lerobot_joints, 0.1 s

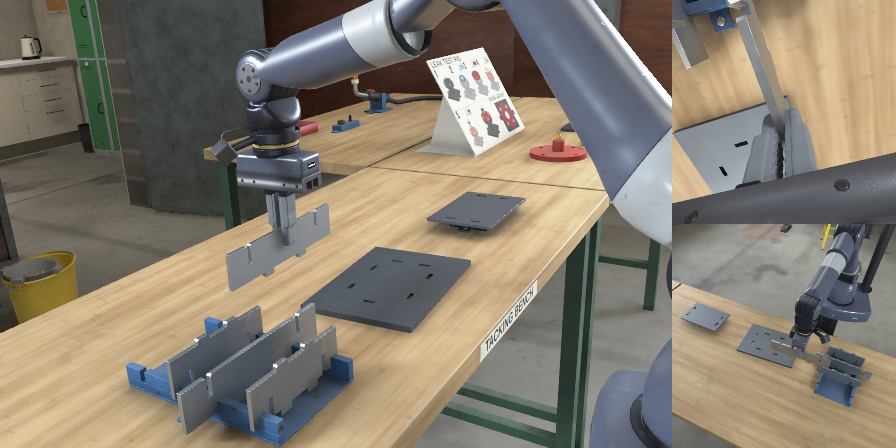R joints 20 47 58 0 75 -98, 588 -192 129, 0 0 -100, 98 -22 0, 6. Torso joints 507. Base. Camera 224 605 440, 32 -89 -32, -95 -32 -6
{"j1.pos": 20.1, "j2.pos": 47.0, "j3.pos": 58.5, "j4.pos": 0.2, "j5.pos": 74.7, "j6.pos": -97.5, "grip.pos": 5, "t1.pos": 506.7, "forward.pos": 0.0, "left.pos": 0.0, "turn_left.pos": 0.0}

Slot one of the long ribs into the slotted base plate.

{"j1.pos": 25.4, "j2.pos": 46.7, "j3.pos": 59.6, "j4.pos": 0.1, "j5.pos": 74.1, "j6.pos": -103.2, "grip.pos": 0, "t1.pos": 506.9, "forward.pos": 0.0, "left.pos": 0.1, "turn_left.pos": 0.0}
